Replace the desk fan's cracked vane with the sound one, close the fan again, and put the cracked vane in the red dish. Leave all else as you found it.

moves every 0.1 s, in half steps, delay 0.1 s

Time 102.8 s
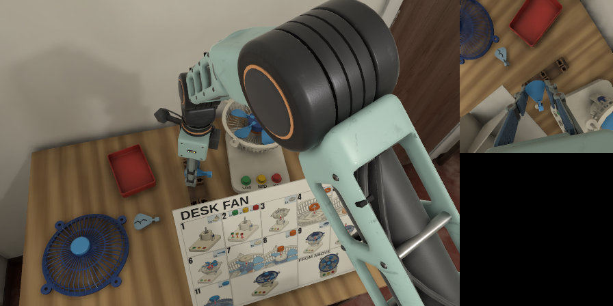C554 R489666365491600502523500597042e520540301

R556426572500558500500
R560440576500562500500
R565454582500568498500
R569474586500570498500
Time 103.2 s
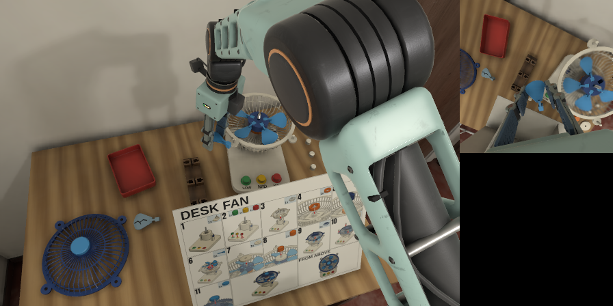C554 R502652382493600506566500575042e524540303

R571488590502572500500
R573498590502574500500
R573502590502576500500
R573506592502576500500
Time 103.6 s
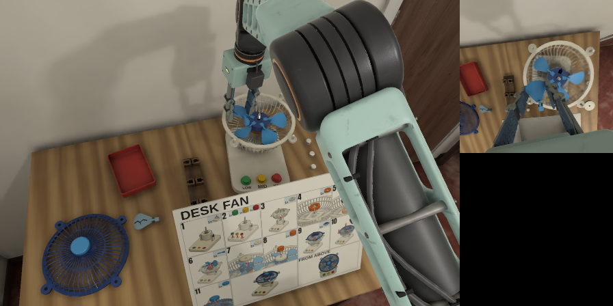C554 R519651402498600508596500528042e527551314

R571510590502572500500
R558528572506558500500
R536546549510540500500
R517546527510522500500
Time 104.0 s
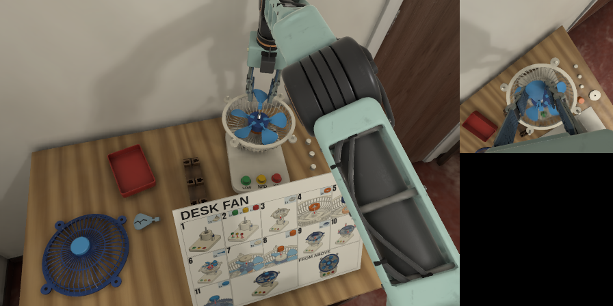C554 R531657417501599511599500484042e534567324

R504538508
R498522500
hold
hold
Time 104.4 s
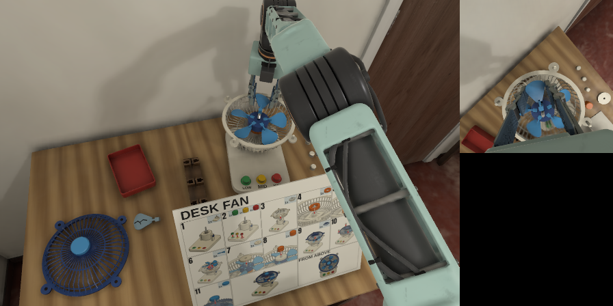C554 R532662419502599513598501481042e533569325

hold
R500502500
R500504500500500502500e498504502
R500506500e498506504
R500504500e498504502
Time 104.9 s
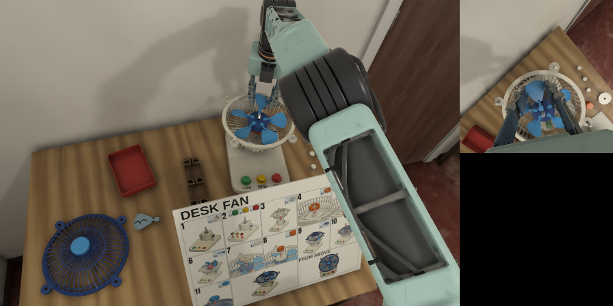C554 R532663419501599513598502481042e533570325

R500504502
R500504500
R502506500
R500506500
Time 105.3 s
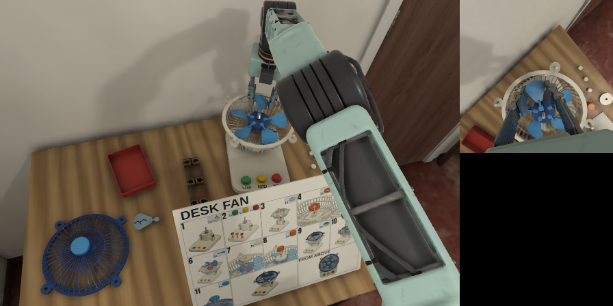C554 R532664419501599513598502481042e533570325

R500506500
R500506500
hold
hold
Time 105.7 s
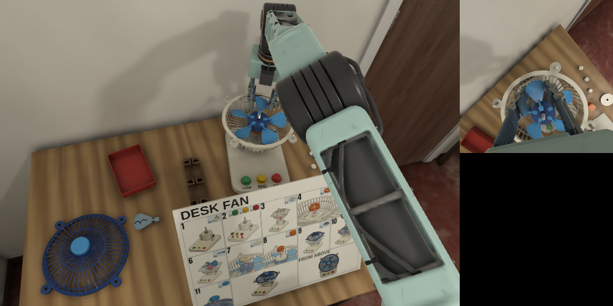C554 R532665419501599513598502481042e533571325

hold
R500504500
R500508500
R500510500
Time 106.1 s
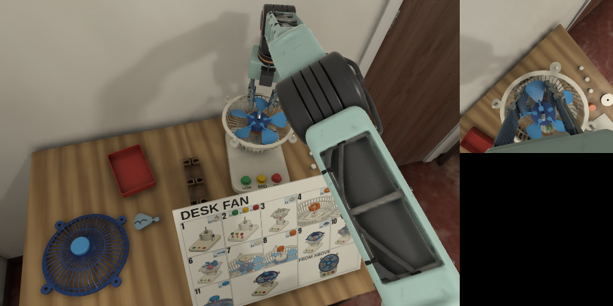C554 R532666419501599513598502481042e533571325

R500508500
R500506500
R500504500
hold
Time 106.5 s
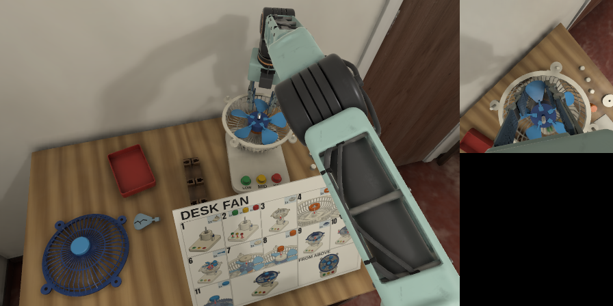C554 R532667419501599513598502481042e533572326

R500502500500500500515
hold
R500500500
hold
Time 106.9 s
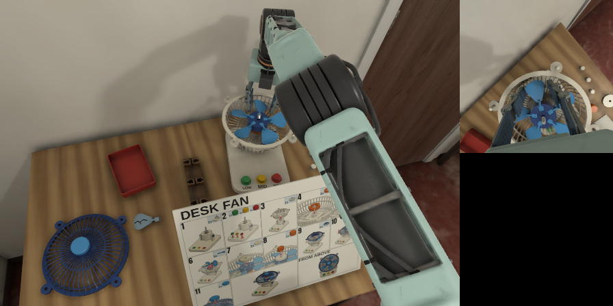C554 R532668419501599513598502481057e533572326

hold
hold
R500478500
R500454500498500500515
R504432494490496502500
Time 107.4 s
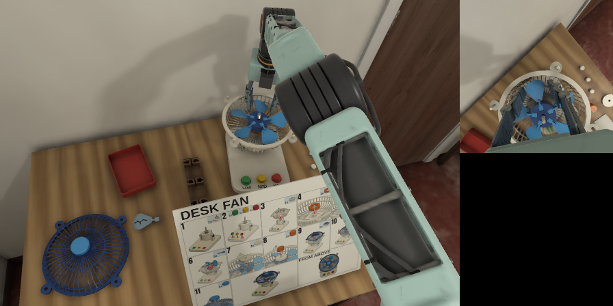C554 R532664419501599513598502481057e533570325

R516424487484492501500
R545446463486476502500
R572480436490458500500
R581496425494452500500
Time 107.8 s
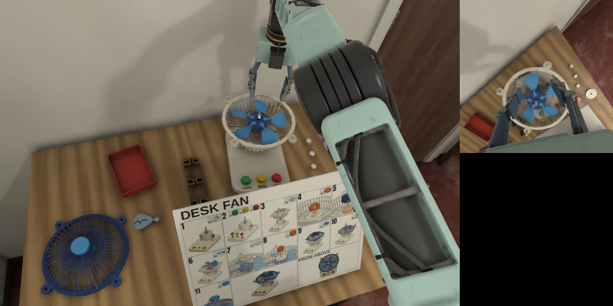C554 R539652413499600504600501495072e538560323

R585498425496452498500e515424466
R587500425496450498500e521432469
R584504427496450498500
R584514427496450498500
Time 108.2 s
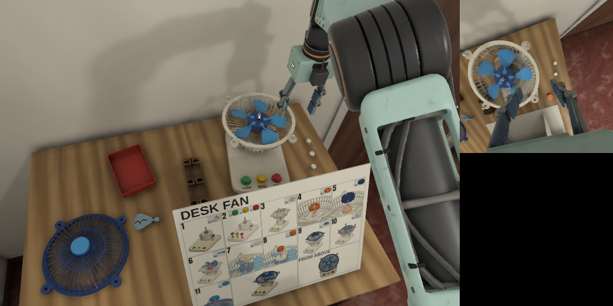C554 R557652396499600501595500533072e544543316

R580524429498452498500
R572544436498458500500
R566566440498462500500
R556582452498468500500
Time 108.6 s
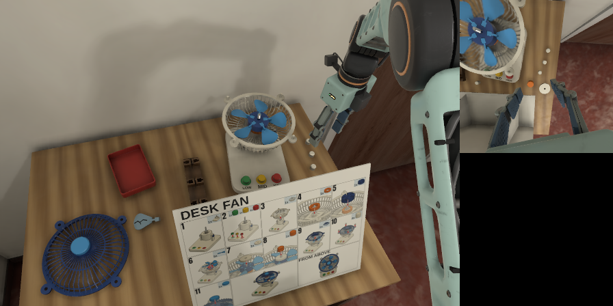C554 R575660381499600500578500563072e554538314

R545592459498472498500
R535596469500478498500e527540531
R529594475500484500500e527546533
R521572485500490500500
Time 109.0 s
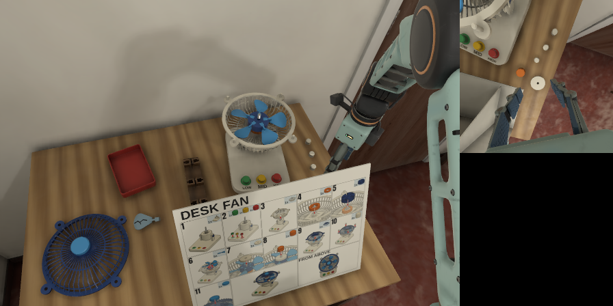C554 R584680372500600500564500577072e561546321

R510550492
R502524496502498500500
R500508498
hold
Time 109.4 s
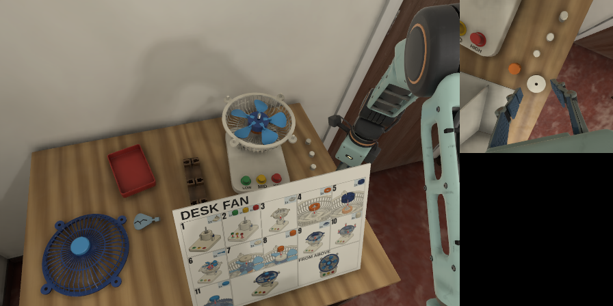C554 R586690371500600500561500579072e563549323

hold
R500518500498500498492
R500536500
R500536500500500500500
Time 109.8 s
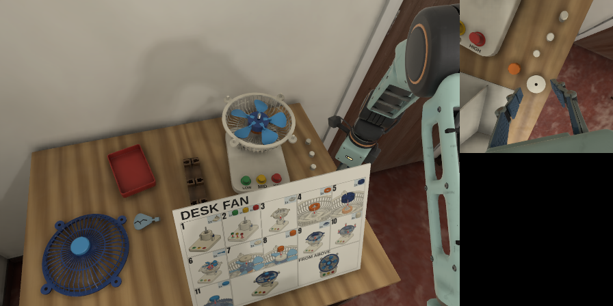C554 R586692371501600499561500579069e563553325

R500524500
R500514498
hold
R500500500
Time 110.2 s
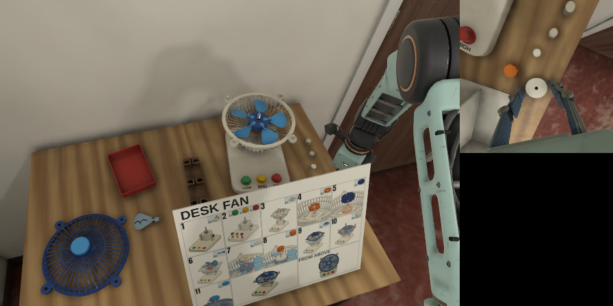C554 R586697370500600500561500579064e564555326

R500500500500500500460
R500500500500500500460
R500500500500500500460
R500500500500500500460
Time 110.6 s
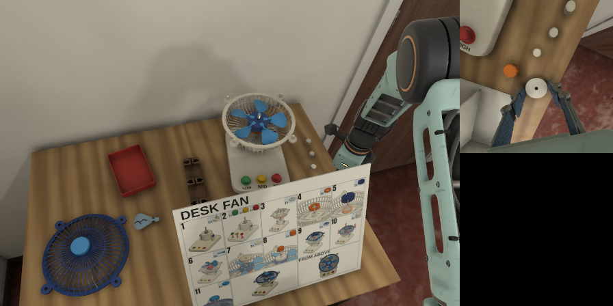C554 R586697370500600500561500579050e564555326

R500500500500500500490
R500500502500500500490
R500500500500500500490
R500500500
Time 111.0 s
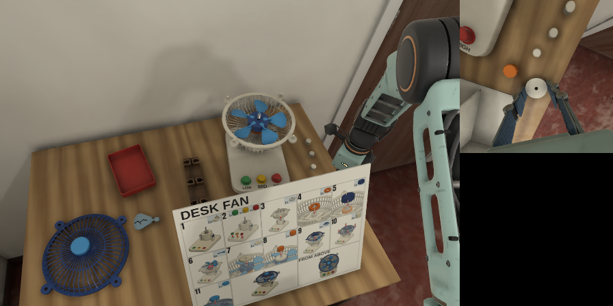C554 R586697371500600500561500579049e564555326

hold
hold
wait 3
R498476500
R496450502
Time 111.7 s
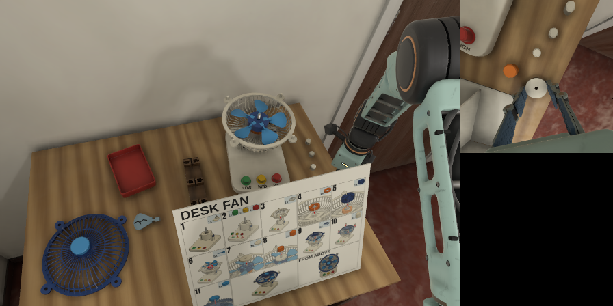C554 R586695371500600500561500579049e564553325

R486424508500496500500
R473408517500490500500
R461400523498484500500e463450465
R453402526498482500500
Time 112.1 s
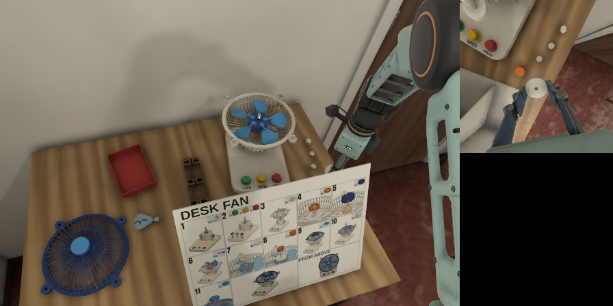C554 R580676374500600500555500583049e559542318

R449408532500480500500
R445412534500478500500
R437420538498476500500
R427434544498472500500
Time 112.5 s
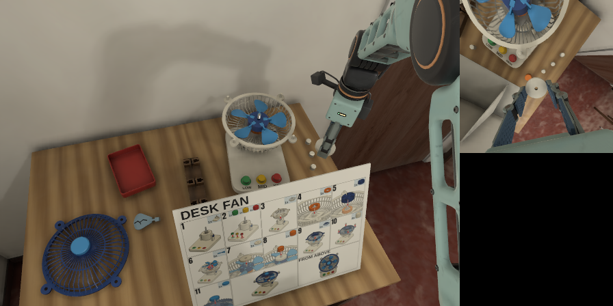C554 R566654383501600500538500592049e553535312

R416456549500468500500
R406474555500466500500
R404494557500464500500
R402506557502464502500e467552529
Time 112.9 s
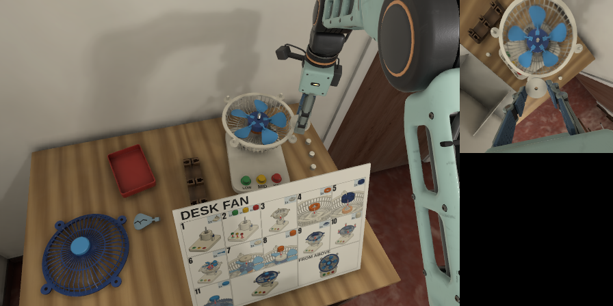C554 R545650394501600499512501599049e547541315

R408512553502466502500e467558529
R412512551502466502500
R443520536502478500500
R469526519502488502500
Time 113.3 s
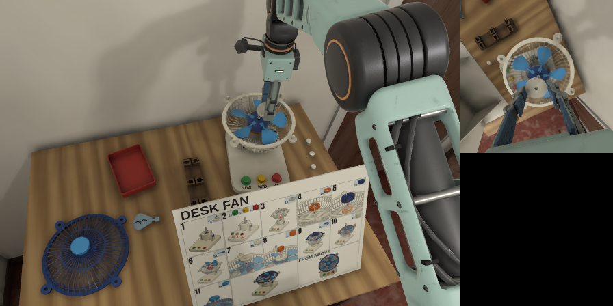C554 R530652403501600499493501600049e540554321

R490518506
R498506502
hold
hold
R500510500
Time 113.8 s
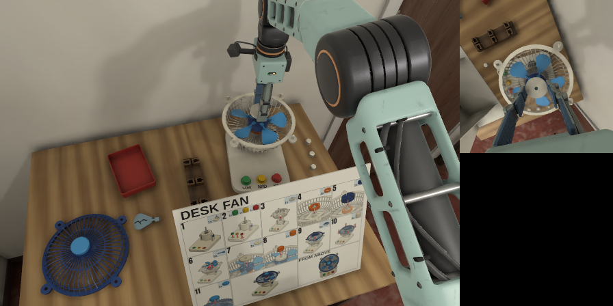C554 R529655404500600500491500600049e540555322

R500518498
R500514498498500500500
hold
hold
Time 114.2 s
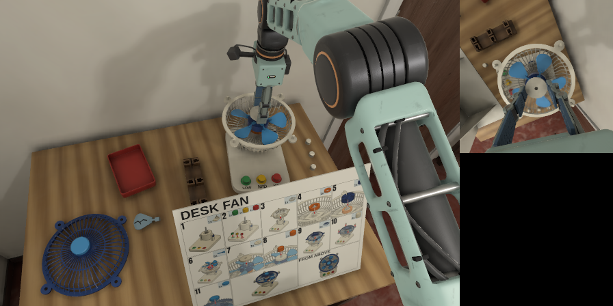C554 R529657404500600500491500600049e540557323

R500500500
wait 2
R500508500
R500516500
R500520500
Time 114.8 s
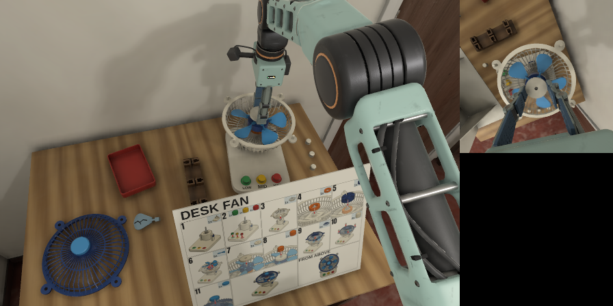C554 R529659404500600500491501600049e540558323

R500518500
R500512500
R500512500500500500514
hold
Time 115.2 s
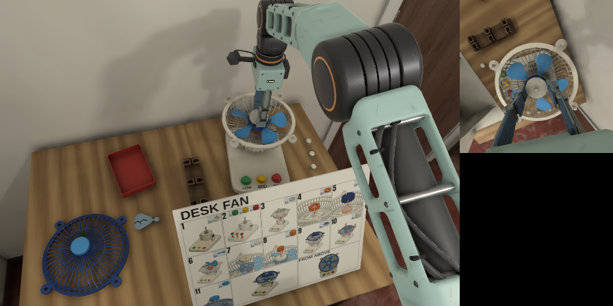C554 R529660404500600500491500600049e540558323

R500510500
hold
hold
hold
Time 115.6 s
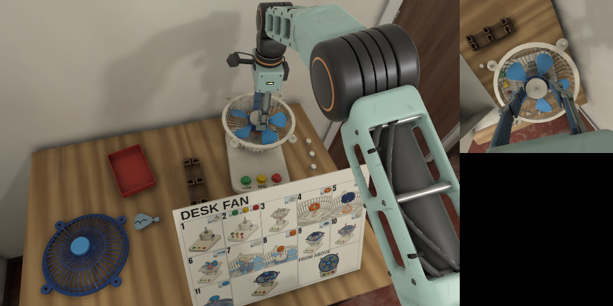C554 R529662404500600500491500600063e540559323

hold
R500480500
R502458498500498500486
R516446487500492500500
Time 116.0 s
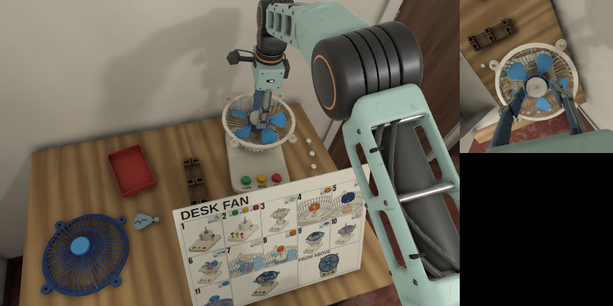C554 R529657404500600500490500600063e540556323

R535448471500482500500
R558464452500468502500
R576482436500458502500
R584492431500454500500
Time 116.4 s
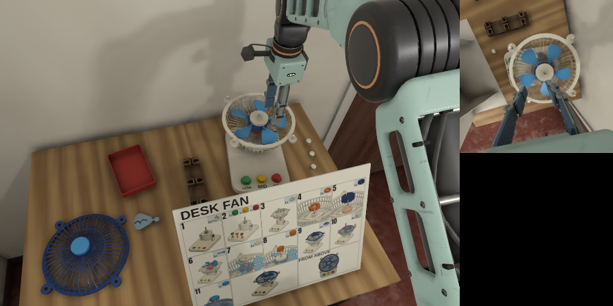C554 R541649394500600501468499595049e548541315

R584496429500454500500e543438459
R584504429498454500500
R580516431498454500500
R568542444498462500500
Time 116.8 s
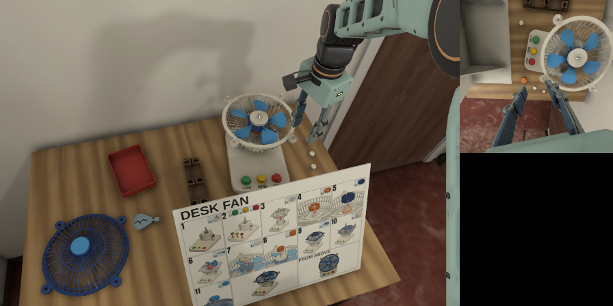C554 R559650379499600501438499578049e558529307

R553572456498470498500
R531594473498482498500
R517604485498490500500
R510606490500496500500
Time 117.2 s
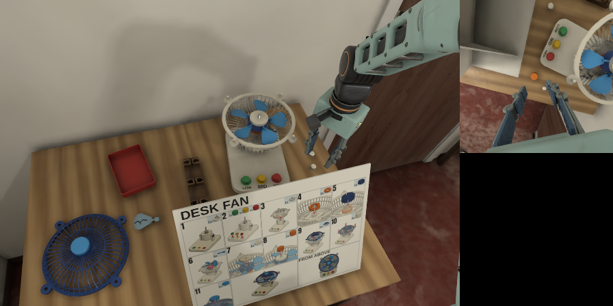C554 R567670372500600500426500567049e564535313

R506596496502498500500
R502574498e495546534
R502550500e493532522
R500524500
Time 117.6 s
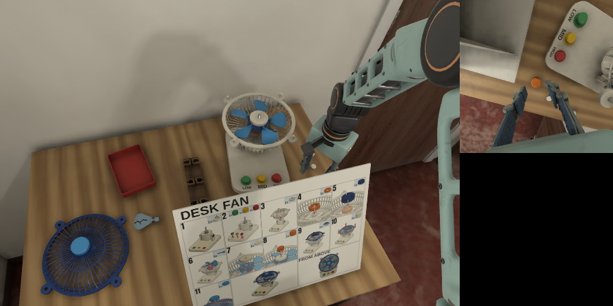C554 R568687371500600500425500566049e564545320

R500506500500500500500
hold
hold
R500522500500500500494
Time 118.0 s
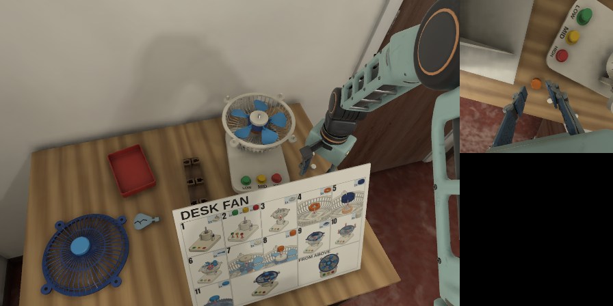C554 R568688371500600500425500566049e564546321

R500542498
R500542498
R500532500
R500516500
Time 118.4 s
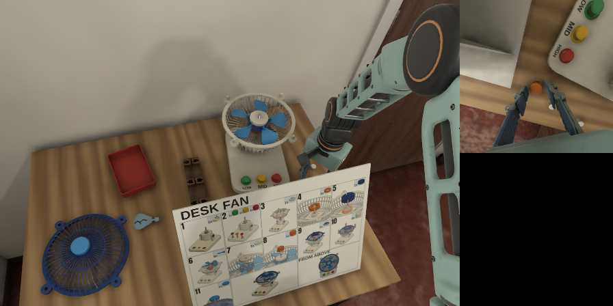C554 R568696371500600500425500566043e565552324

hold
hold
R500498500500500500460
R500500500500500500460
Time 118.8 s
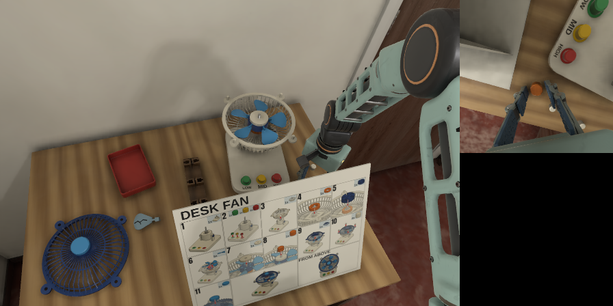C554 R568696371500600500425500566042e565552324

R500500500500500500460
R500500500500500500468
hold
hold
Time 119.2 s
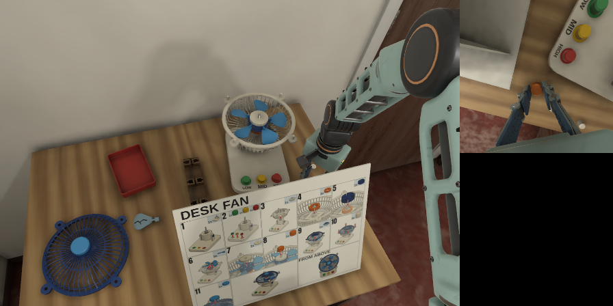C554 R568696371500600500425500566028e565552324

hold
hold
R500476500
R498446502500498500500
R492418506500494500500
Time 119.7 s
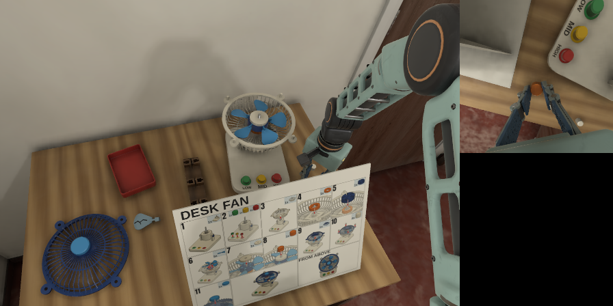C554 R568691371500600500425499566028e565548322

R486398514500492500500
R479388519498490498500e483440455
R473390521498486500500e481450459
R467392527498482500500
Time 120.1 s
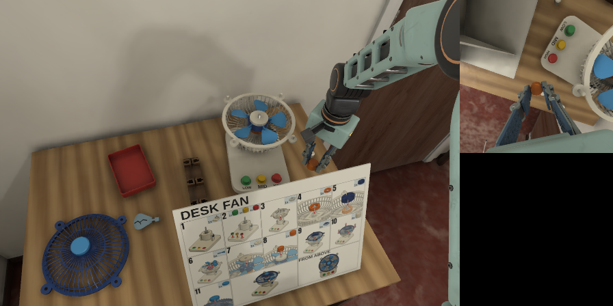C554 R564667375500600501420500559028e562535313

R461398533498478500500
R442418548500468500500
R426442564500460500500
R418476571500456500500
